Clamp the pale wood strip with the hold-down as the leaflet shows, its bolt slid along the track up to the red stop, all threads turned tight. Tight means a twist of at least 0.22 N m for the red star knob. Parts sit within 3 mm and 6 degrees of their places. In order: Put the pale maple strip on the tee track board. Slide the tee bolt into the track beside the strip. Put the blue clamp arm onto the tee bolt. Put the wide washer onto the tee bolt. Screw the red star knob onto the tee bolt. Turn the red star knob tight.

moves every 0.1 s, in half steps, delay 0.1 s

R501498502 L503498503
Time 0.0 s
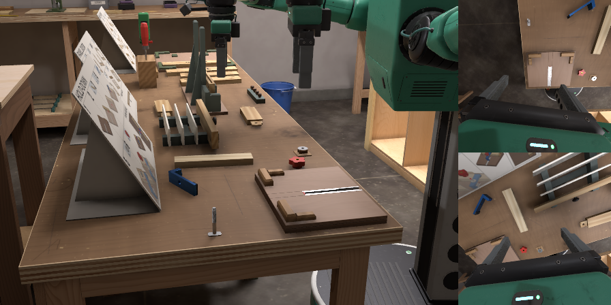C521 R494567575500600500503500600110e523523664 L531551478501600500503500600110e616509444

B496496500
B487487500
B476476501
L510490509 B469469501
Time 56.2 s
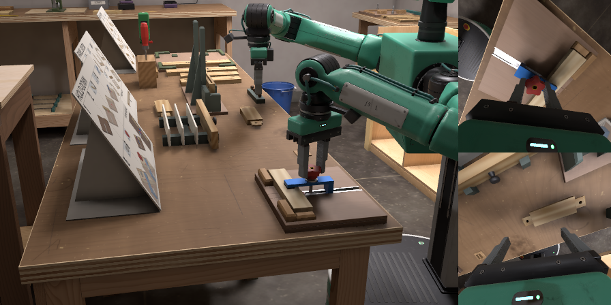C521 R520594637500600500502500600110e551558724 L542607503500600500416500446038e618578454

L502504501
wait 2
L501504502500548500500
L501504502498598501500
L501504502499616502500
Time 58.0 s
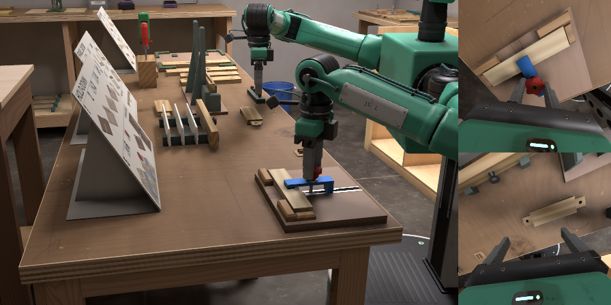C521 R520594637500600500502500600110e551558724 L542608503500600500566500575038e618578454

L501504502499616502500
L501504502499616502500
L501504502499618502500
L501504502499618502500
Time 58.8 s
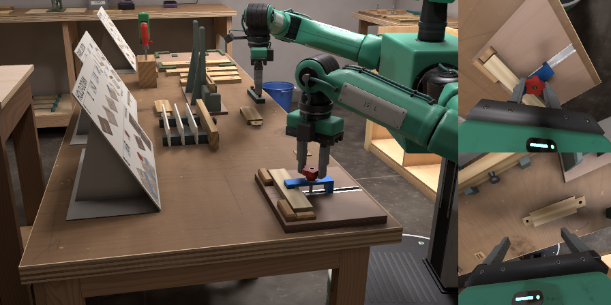C521 R520594637500600500502500600110e551558724 L542608503500600499562499421038e617579455

L501504502501618502500
L501504502499618502500
L501504502500608500500
L501504502500568500500
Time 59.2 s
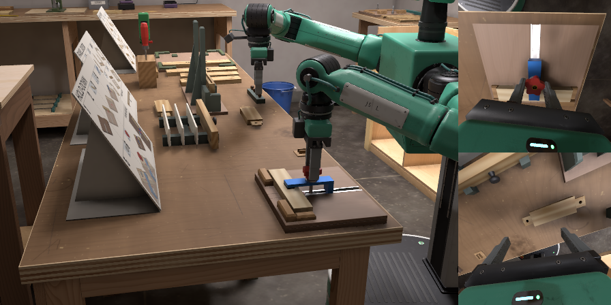C521 R520594637500600500502500600110e551558724 L542608503499600500480500402038e618578454

hold
hold
L501504502500502500500
hold
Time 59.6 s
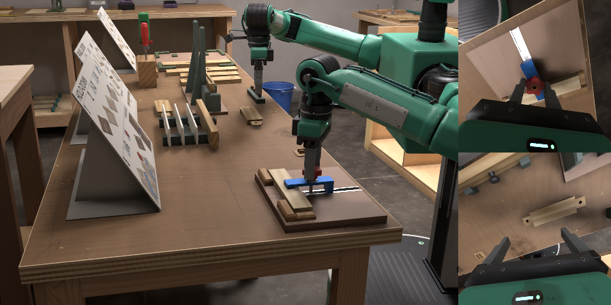C521 R520594637500600500502500600110e551558724 L542608503499600500461499408038e618579454

hold
L502502501502500499514
L502500501
L501498502500500500500
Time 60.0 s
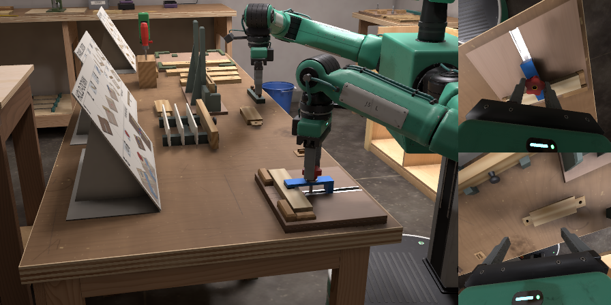C521 R520594637500600500502500600110e551558724 L542608503500600500461500408052e618579454

L503496503500492500500
L503496503500452500500
L502498501500408500500
L502498501500388500500
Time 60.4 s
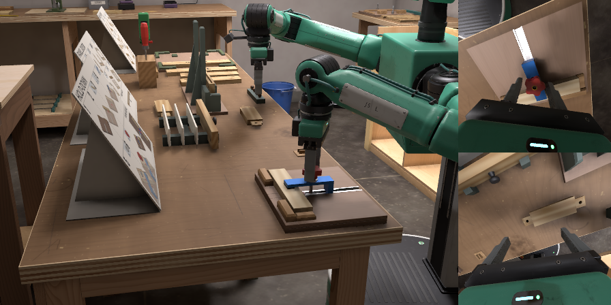C521 R520594637500600500502500600110e551558724 L542608503500600500475500403052e618579454

L502498501501386498500
L501496502501384498500
L501498502501386498500
L501498502499386498500
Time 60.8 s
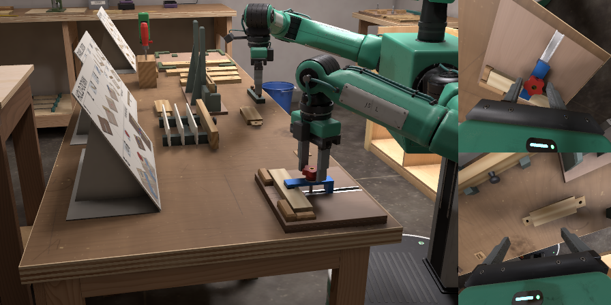C521 R520594637500600500502500600110e551558724 L542608503500600500557500418052e618579454

L502498501499386498500
Re499504498 L501498502500384500500e500494500
L501498502500384500500
L502496501500384500500
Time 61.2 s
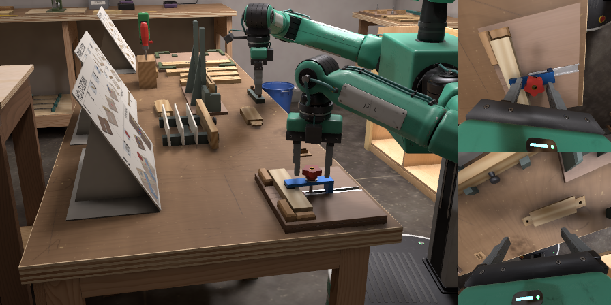C521 R520594637500600500502500600110e551558724 L542608503500600500599500490052e618578454

L502498501501386498500
L501498502501386498500
L501498502501384498500
L501498502501384498500
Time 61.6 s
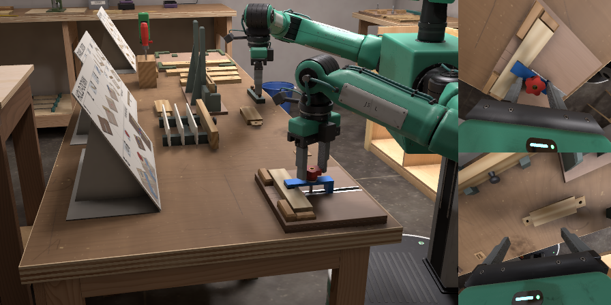C521 R520594637500600500502500600110e551558724 L542608503500600500564500577052e618578454

L502498501501384498500
L502498501500384500500
L501498502500386500500
L503498503501386498500
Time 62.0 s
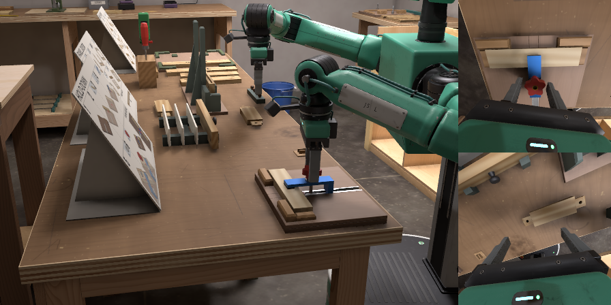C521 R520594637500600500502500600110e551558724 L542608503500600500493500600052e618579454

L501498502501386498500
L502496501500386500500e500494500
L502496501500384500500
L501498502500384500500
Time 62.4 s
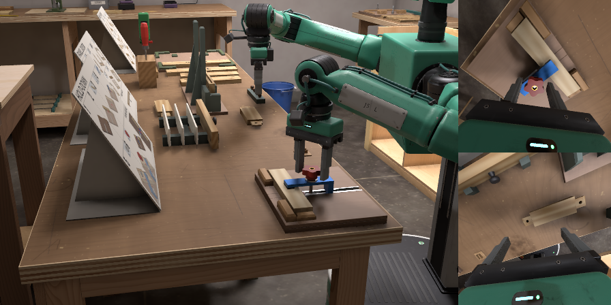C521 R520594637500600500502500600110e551557724 L542608503500600500414500550052e618578454

L501500502501384498500
L501498502501386498500
L502496501500394500481
L502496501500434500500
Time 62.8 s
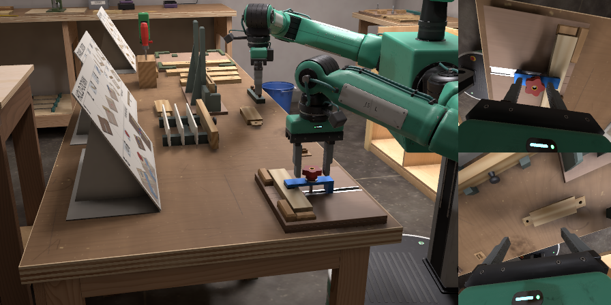C521 R520594637500600500502500600110e551558724 L542608503500600500403500476052e618578454

L502498501500476500500
L501498502
hold
L501498502500502500493
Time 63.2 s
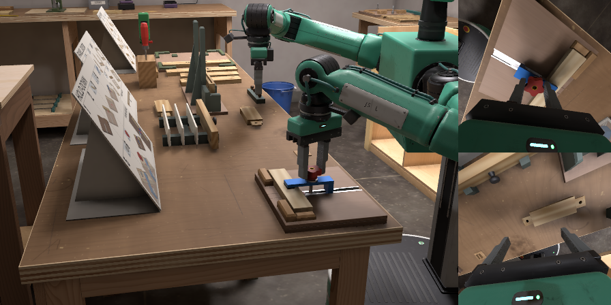C521 R520594637500600500502500600110e551558724 L542608503500600500414500448039e618578454

L501498502500502500504
hold
hold
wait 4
L502498501499548502500
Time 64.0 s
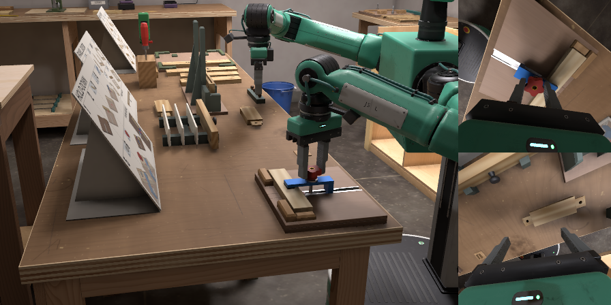C521 R520594637500600500502500600110e551558724 L542608503500600500414500449038e618578454

L502498501499596502500
L501498502500612500500
L501498502500614500500
L501498502499614502500
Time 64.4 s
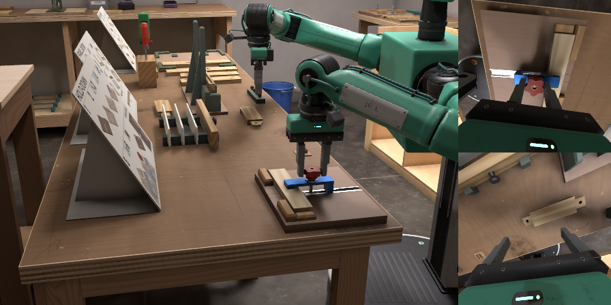C521 R520594637500600500502500600110e551558724 L542608503500600500401500514038e618579454

L501498502499616502500
L501498502499616502500
L501498502499616502500
L501498502499614502500
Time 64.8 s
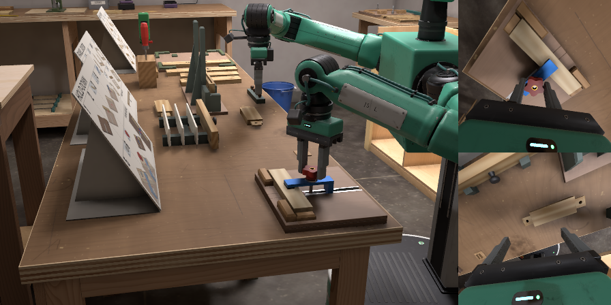C521 R520594637500600500502500600110e551558724 L542608503500600500447500585038e618579454

L501498502500614500500
L501498502500616500500
L501498502502616501500
L501498502501614502500e500496500
